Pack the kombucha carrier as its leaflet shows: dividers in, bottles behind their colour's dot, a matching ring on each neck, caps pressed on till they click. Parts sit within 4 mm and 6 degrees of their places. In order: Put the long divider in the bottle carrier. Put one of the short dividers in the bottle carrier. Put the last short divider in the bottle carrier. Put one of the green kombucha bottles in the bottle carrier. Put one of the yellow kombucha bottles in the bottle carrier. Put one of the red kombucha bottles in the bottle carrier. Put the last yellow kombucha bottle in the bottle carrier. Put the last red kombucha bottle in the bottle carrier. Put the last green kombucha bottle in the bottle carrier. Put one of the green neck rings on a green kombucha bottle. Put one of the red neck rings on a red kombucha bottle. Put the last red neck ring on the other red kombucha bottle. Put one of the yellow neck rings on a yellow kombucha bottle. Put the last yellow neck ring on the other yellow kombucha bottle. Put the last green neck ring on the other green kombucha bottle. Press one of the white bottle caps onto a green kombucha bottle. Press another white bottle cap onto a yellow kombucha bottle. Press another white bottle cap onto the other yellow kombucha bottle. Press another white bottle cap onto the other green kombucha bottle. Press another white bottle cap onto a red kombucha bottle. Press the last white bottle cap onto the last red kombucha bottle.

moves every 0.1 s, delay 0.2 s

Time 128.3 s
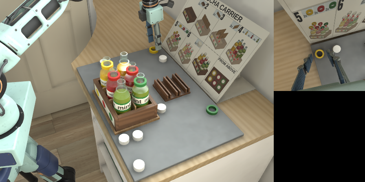C543 R519669515514599506543500410058e451578448

R501511501500500500474
R500506500
R500503500
hold
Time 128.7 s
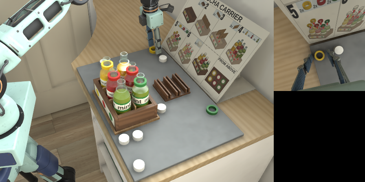C543 R519674515514599506543500410055e452581449

hold
hold
R500492500
R499481499500500500490
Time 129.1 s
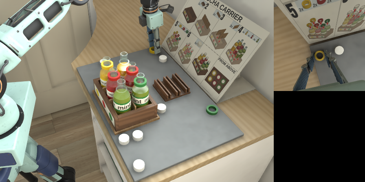C543 R519675515514599506543500410039e452582449

R496467492
R492459482
R486457468
R481460457e475442473
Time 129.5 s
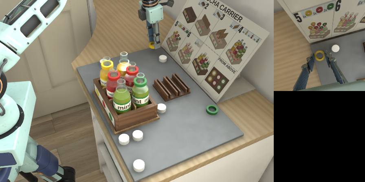C543 R518665513514599506543500410039e451576447

R477464450
R476467449
R476468448
R476469448
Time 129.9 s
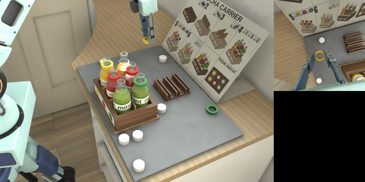C543 R510648494514599507543500410039e441551435

R476469448
R477469448
R477471448
R477474448
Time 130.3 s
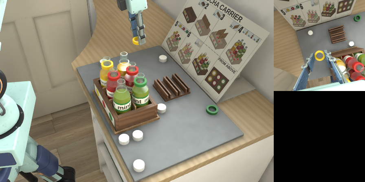C543 R500635471514599507543501410039e429533417

R480483455
R484492463
R490503477
R496509489
